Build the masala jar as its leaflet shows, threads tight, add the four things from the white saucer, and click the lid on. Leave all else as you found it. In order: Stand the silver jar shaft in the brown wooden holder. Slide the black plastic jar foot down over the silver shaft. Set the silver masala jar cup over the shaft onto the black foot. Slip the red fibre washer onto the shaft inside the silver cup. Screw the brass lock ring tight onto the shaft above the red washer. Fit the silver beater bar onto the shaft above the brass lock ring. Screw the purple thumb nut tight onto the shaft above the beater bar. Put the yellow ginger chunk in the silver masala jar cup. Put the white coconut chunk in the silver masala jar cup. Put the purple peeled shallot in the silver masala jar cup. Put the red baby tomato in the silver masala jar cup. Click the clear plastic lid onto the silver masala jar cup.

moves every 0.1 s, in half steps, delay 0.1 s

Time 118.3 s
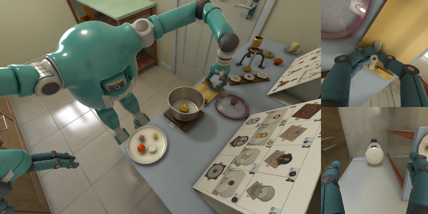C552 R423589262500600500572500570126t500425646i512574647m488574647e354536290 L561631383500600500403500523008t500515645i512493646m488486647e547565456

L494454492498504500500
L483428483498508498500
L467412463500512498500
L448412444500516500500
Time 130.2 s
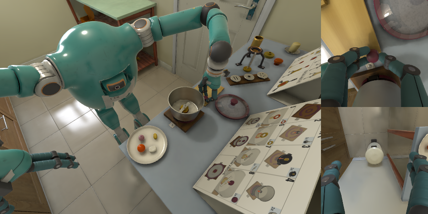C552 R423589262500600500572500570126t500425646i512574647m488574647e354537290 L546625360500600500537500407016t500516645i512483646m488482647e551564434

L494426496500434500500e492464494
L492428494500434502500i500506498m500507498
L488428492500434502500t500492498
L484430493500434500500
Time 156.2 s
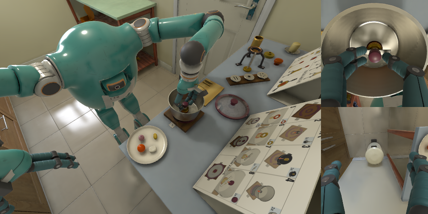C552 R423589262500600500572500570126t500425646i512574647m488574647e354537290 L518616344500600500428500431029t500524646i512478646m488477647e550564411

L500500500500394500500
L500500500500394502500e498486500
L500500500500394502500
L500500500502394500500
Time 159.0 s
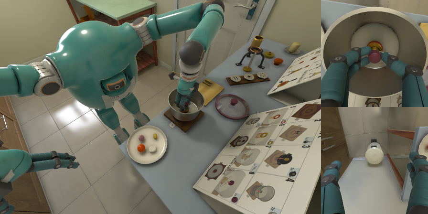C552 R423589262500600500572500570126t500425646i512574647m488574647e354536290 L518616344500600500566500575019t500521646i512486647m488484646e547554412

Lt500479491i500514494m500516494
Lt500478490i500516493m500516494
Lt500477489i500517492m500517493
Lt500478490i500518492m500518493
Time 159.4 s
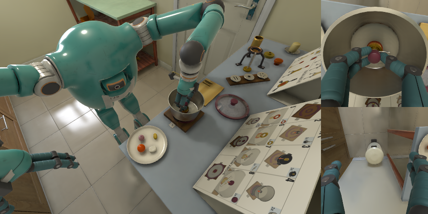C552 R423589262500600500572500570126t500425646i512574647m488574647e354536290 L518616344500600500567500575014t500518645i512487646m488487646e547554412

L500500500500508500500
L500500502500546500500
L500500502500586500500
L500500500500608500500e502510498
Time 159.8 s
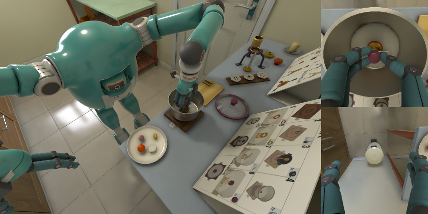C552 R423589262500600500572500570126t500425646i512574647m488574647e354536290 L518616344500600500582500558013t500517644i512487646m488487646e548555412

L500500500500612500500
L500500500500612498500
L500500500500612498500
L500500500500614498500e502508498
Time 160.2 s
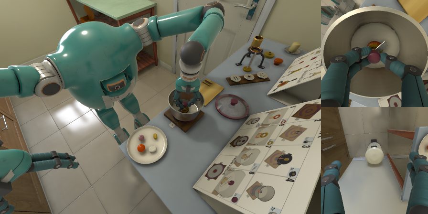C552 R423589262500600500572500570126t500425646i512574647m488574647e354537290 L518616344500600500599500490013t500517644i512487646m488487646e548557412

L500500500500614500500
L500500500500612500500
L500500500500612500500
L500500500500608498500e502506498
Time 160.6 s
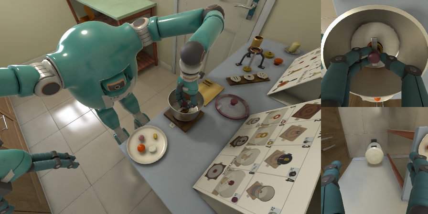C552 R423589262500600500572500570126t500425646i512574647m488574647e354537290 L518616344499600500560500420013t500517644i512487646m488487646e549560412

L500500500500604498500
L500498500500604500500
L500500500500604500500
L500500500498604500500
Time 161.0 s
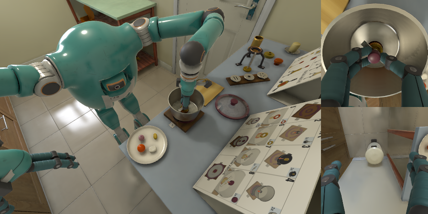C552 R423589262500600500572500570126t500425646i512574647m488574647e354537290 L518616344500600501476500403013t500517644i512487646m488487646e549562411

L500498500498602500500e502504504
L500500500500602500500
L500500500500602498500
L500498500500604500500m500518491
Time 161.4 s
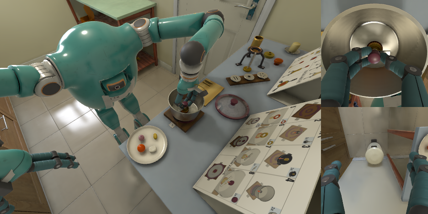C552 R423589262500600500572500570126t500425646i512574647m488574647e354537290 L518616344500600500416500446013t500517644i512487646m488487646e550564411

L500500500500604500500
L500500500500602500500e500504498
L498500500498602500500
L498500500498604500500
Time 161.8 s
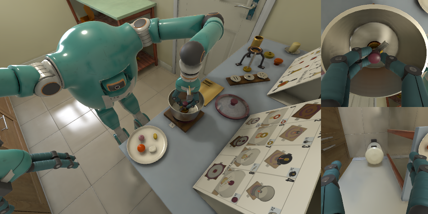C552 R423588262500600500572500570126t500425646i512574647m488574647e354537290 L518616344500600500402500519013t500517645i512487646m488487646e550566411

L500500502500604500500
L500500500500602500500
L500500500500602500500
L500500500500604500500e500504498
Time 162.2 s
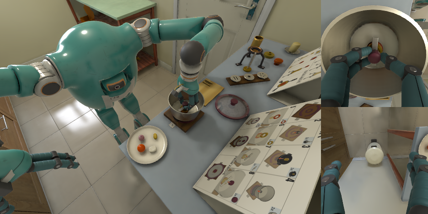C552 R423589262500600500572500570126t500425646i512574647m488574647e354537290 L518616343500600499442500581013t500517645i512487646m488487646e550568411

L500500502500604500500
L500498502500602498500
L500498500500596498500
L498500500502562500500
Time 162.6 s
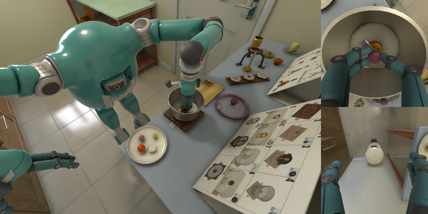C552 R423589262500600500572500570126t500425646i512574647m488574647e354537290 L518616344500600499504501600013t500517645i512487646m488487646e550570410

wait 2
L500500500500500500500
Lt500484493i500513495m500514494
Lt500494498i500504498m500505498
L500500502t500501500i500499500m500499500
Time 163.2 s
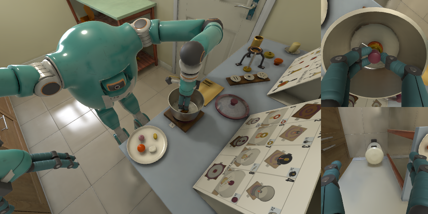C552 R423589262500600500572500570126t500425646i512574647m488574647e354537290 L518616343500600500531500595013t500517645i512487646m488487646e550571410

Lt500502500i500498500m500498500
Lt500503500i500497500m500497500
Lt500504500i500496500m500496500
Lt500505500i500493500m500493500
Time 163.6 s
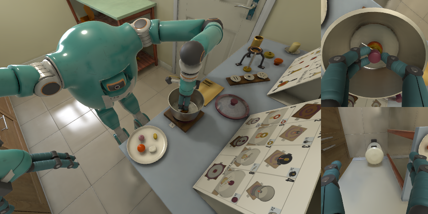C552 R423589262500600500572500570126t500425646i512574647m488574647e354537290 L518616344500600500531500595018t500520645i512485646m488485646e550571410

Lt500502500m500493500
L500500500500492500500m500496500
L500500500500460500500
L500500500500424500500e500488504
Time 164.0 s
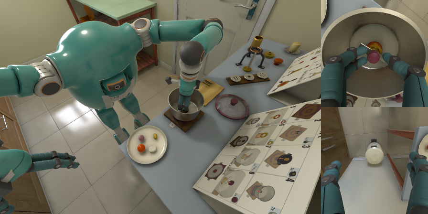C552 R423589262500600500572500570126t500425646i512574647m488574647e354537290 L518616344500600500529500596029t500524645i512478646m488478646e550571410

L500500500500408500500
L500500500500404500500
L500500498500404500500
L502500500500404502500
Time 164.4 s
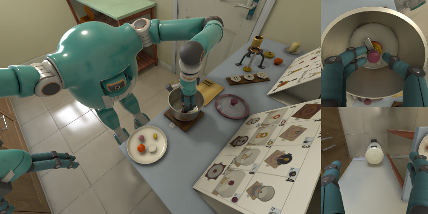C552 R423589262500600500572500570126t500425646i512574647m488574647e354537290 L518616344500600500468500595029t500524645i512477646m488478646e550569410

L500500500500404502500e498488502
L500500500500402500500
L500500500500402500500
L500502500500404500500
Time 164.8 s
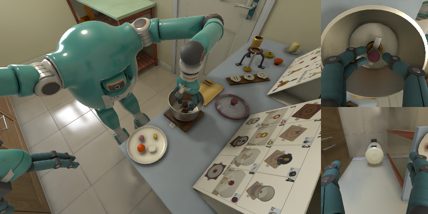C552 R423588262501600499572500570126t500425646i512574647m488574647e354536290 L518616344500600500414500551029t500524645i512477646m488478646e550567411

L500498500500404500500
L500498500500404500500e498488500
L500500500500404502500
L500500500500410502500
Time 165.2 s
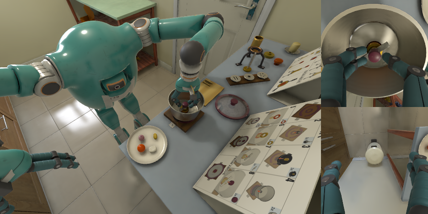C552 R423589262500600500572500570126t500425646i512574647m488574647e354536290 L518616344500600500402500482029t500524645i512477646m488478646e550566411

L500500500500442500500
hold
hold
L500500500500500500500
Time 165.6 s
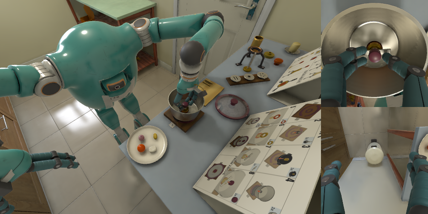C552 R423589262500600500572500570126t500425646i512574647m488574647e354537290 L518616344500600500418500442029t500524645i512477646m488478646e550565411

hold
Lt500497500i500504500m500503500
Lt500496500i500505500
hold
Lt500496501i500505500m500503501
Lt500496501i500505500m500503501
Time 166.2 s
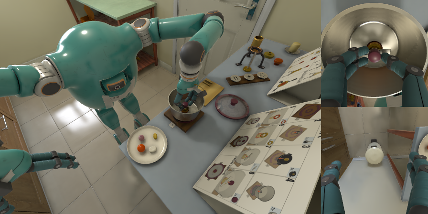C552 R423589262500600500572500570126t500425646i512574647m488574647e354537290 L518616344500600500418500442022t500520645i512482646m488481646e550565411

Lt500501500i500505500m500504500
Li500500499m500505500
Lm500505500
Li500499500m500505500
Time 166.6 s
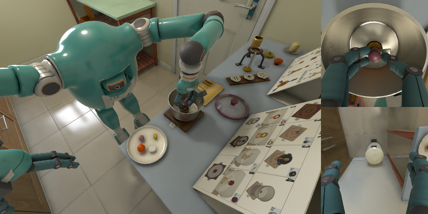C552 R423589262500600500572500570126t500425646i512574647m488574647e354537290 L518616344500600500418500442020t500521646i512484647m488485647e550565411

Lm500505500
Lt500495499i500502500m500504499
Lt500486496i500509497m500509496
Lt500484494i500511496m500511495
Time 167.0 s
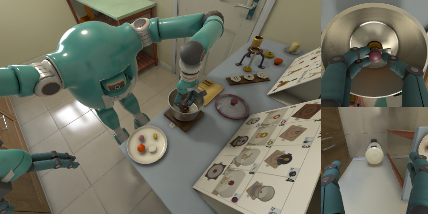C552 R423589262500600500572500570126t500425646i512574647m488574647e354537290 L518616344500600500418500442018t500520645i512484647m488488647e550565411

Lt500484493i500511495m500512494
Lt500482492i500514494m500515493
Lt500480491i500516493m500517492
L500500500500506500500
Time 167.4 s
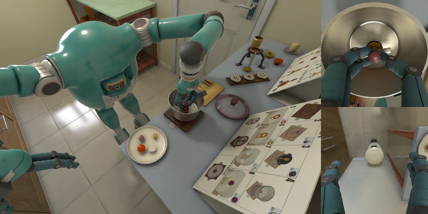C552 R423589262500600500572500570126t500425646i512574647m488574647e354537290 L518616344500600500418500442014t500518645i512485646m488489646e550565411

L500500500500540500500t500479490i500517493m500518492e500496502
L500498498500576500500
L500498498500594500500
L500498500500598500500
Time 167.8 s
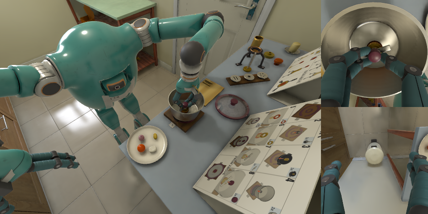C552 R423589262500600500572500570126t500425646i512574647m488574647e354537290 L518616344500600500403500476013t500518645i512485646m488489646e550565411

L500500500498598500500
L498500500498598500500
L498500500500600500500e500504498
L498500500500600500500
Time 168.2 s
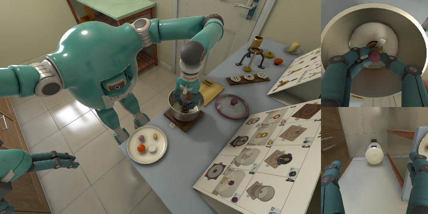C552 R423589262500600500572500570126t500425646i512574647m488574647e354537290 L518616344500600500411500546013t500517644i512485646m488489646e550568411

L498498500500598500500t500476488i500520491m500519491
L498500502500594500500t500473486i500522490m500521489
L498500502500572500500t500471484i500525489m500524488
L500500500500482500500i500525488
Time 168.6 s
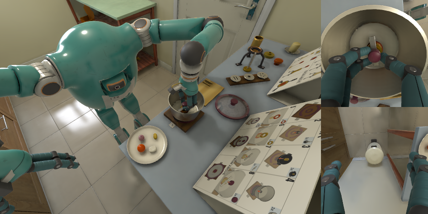C552 R424589262500600500572500570126t500425646i512574647m488574647e354537290 L518616343500600500461500592012t500517644i512485646m488490646e550569410

hold
hold
hold
hold
L496498502t500475487i500522490m500521490
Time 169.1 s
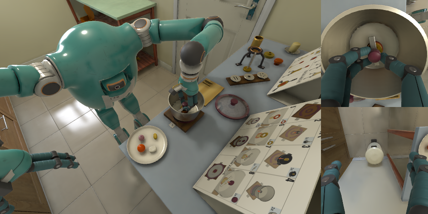C552 R423589262500600500572500570126t500425646i512574647m488574647e354537290 L518616343500600500448500585012t500517644i512485646m488489646e550569410

L494498502502502500500t500480491i500518493m500517493
L496498502502520500500
L498500500500538500500t500478490i500519492m500518492
L498500500500548500500t500475487i500522490m500521490
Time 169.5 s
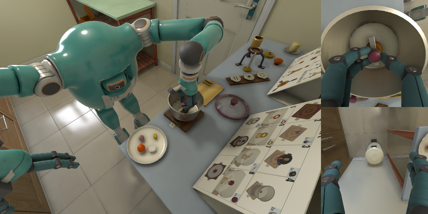C552 R423589262500600500572500570126t500425646i512574647m488574647e354537290 L518616344500600500456500590013t500517645i512485646m488489646e550569410

L498500502502550500500t500472485i500524489m500523489
L498500502502550502500t500471484i500525488m500523488e500498500
L498500502502550502500
L498500502500552500500
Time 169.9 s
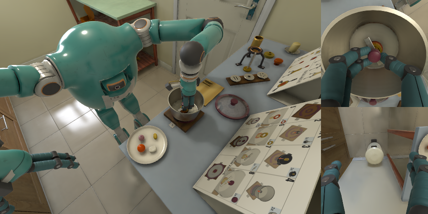C552 R424589262500600500572500570126t500425646i512574647m488574647e354537290 L518616343500600500490500599012t500516644i512485646m488490646e550570410

L496500502500552500500
L496500502502552500500
L496500502502548500500
L496500502500532502500
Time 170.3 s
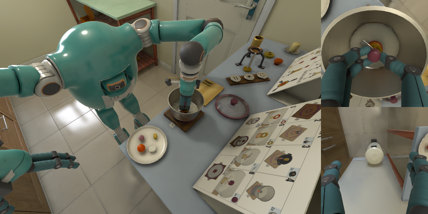C552 R424589262500600500572500570126t500425646i512574647m488574647e354537290 L518616343500600500521500598012t500516644i512485646m488490646e550571410

hold
hold
L500500500500500500500
hold
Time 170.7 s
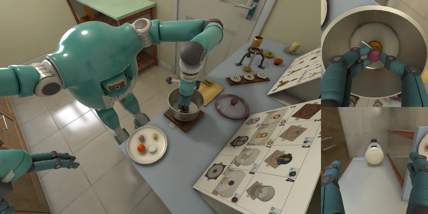C552 R424589262500600500572500570126t500425646i512574647m488574647e354537290 L518616343500600500533501594011t500516644i512485646m488491646e550571410

hold
hold
L496500502502504500500t500475487i500522490m500519491
L496500502502506500500t500489496i500510497m500508497
L496500502t500501500i500499500m500499500
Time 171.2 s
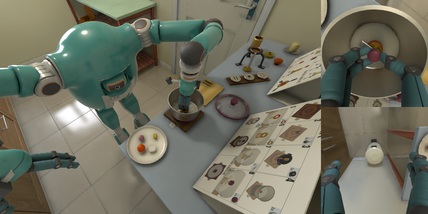C552 R423589262500600500572500570126t500425646i512574647m488574647e354537290 L518616343500600500532500595012t500516644i512485646m488491646e550571410

Lt500502500i500498500m500498500
Lt500503500i500498500m500497500
Lt500503500i500497500m500496500
Lt500507500i500494499m500487500
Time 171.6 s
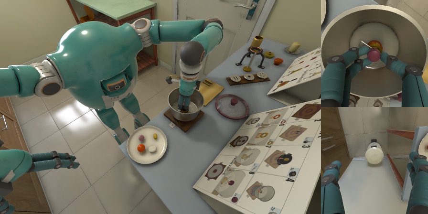C552 R424589262500600500572500570126t500425646i512574647m488574647e354537290 L518616343500600500534500594017t500519645i512482647m488489646e550571410

Lt500505501i500493500m500484501
Li500496500m500484501
L500498500m500493501
L500494500m500500501
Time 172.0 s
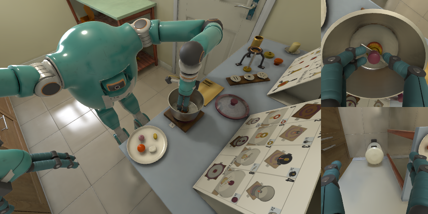C552 R423589262500600500572500570126t500425646i512574647m488574647e354537290 L518616344500600500535500594032t500525645i512476646m488475646e550571409

L500484500m500503500
L500470500
L498456498500498500500
L481432483500490500500
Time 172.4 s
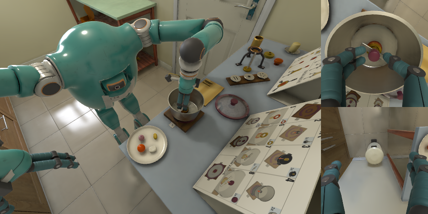C552 R423589262500600500572500570126t500425646i512574647m488574647e354537290 L518612344500600500535500594033t500525646i512476646m488475647e550570409

L461418465500484500500e476448451
L438436444500480500500e464438431
L421472431500478500500e455456416
L413510425500480500500e453484412
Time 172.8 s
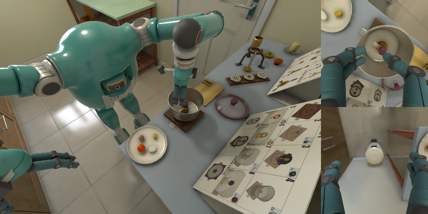C552 R423588262500600500572500570126t500425646i512574647m488574647e354537290 L510598337500600500525500597032t500525646i512476646m488475647e545560400

L417536427500480500500
L426560435500480500500
L434576442498480500500
L452588458498480500500
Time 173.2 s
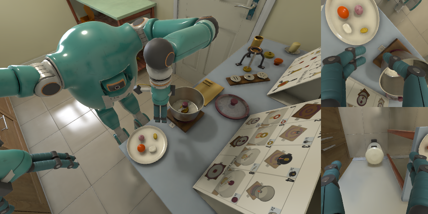C552 R423589262500600500572500570126t500425646i512574647m488574647e354537290 L493604321500600501510499600032t500525646i512476646m488475647e535560381

L471588473500482502500
L488566488500490502500
L496538498498496500500
L498514500
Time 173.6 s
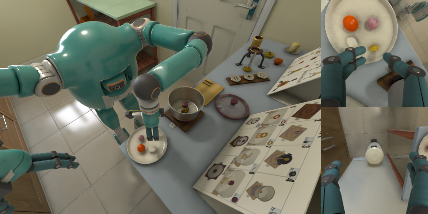C552 R423589262500600500572500570126t500425646i512574647m488574647e354537290 L486622315500600501498499600032t500525646i512476646m488475647e531569374

hold
hold
L502504502500494500500t500498500i500503500m500503500
L502510502500490500500t500494498i500503499m500504499
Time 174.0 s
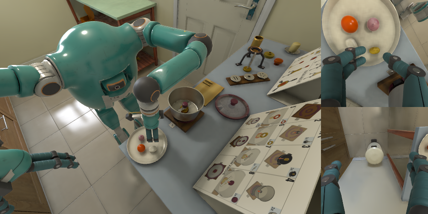C552 R423589262500600500572500570126t500425646i512574647m488574647e354537290 L485624315500600500497500600032t500525646i512476646m488475647e531570374

L502516504500486500500t500498500i500502500m500503500
L502518504500484500500t500494498i500504499m500504499
L502520502500486500500t500501501i500501501m500500501
L502520502500490500500
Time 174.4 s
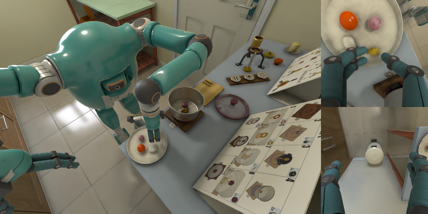C552 R423589262500600500572500570126t500425646i512574647m488574647e354537290 L486626315500600500488500599025t500521645i512478646m488479646e532571374

L502518502i500499501
L502516500
L500512500
L498508500
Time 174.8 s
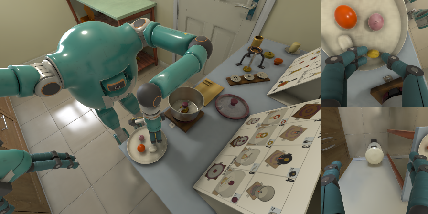C552 R423589262500600500572500570126t500425646i512574647m488574647e354537290 L486630316500600500483500599026t500522646i512479647m488478647e532573375

L500504500
L500502500
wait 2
L500502500t500495500i500505500m500506500
hold
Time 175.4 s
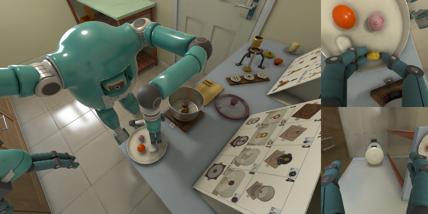C552 R423589262500600500572500570126t500425646i512574647m488574647e354537290 L486631316500600500483500599026t500522646i512479647m488478647e532574374

Lt500495500i500506500m500506500
Lt500495500i500506500m500506500
Lt500499500i500503500m500506500
Li500500499m500507499
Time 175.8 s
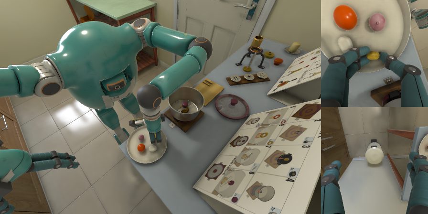C552 R423589262500600500572500570126t500425646i512574647m488574647e354537290 L486631316500600500483500599018t500518646i512483647m488483647e532574374

L500502500500498500500t500500499i500500499m500507499
Lm500508499
hold
Lm500507499
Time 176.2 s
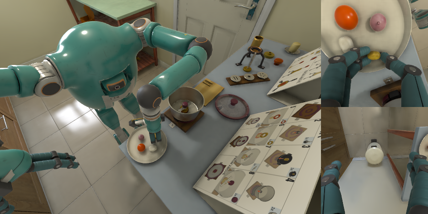C552 R423589262500600500572500570126t500425646i512574647m488574647e354537290 L486631315500600500482500598017t500520646i512484647m488487648e532574374

Lm500508499
Lt500496498i500502499m500504498
Lt500495498m500504498
hold
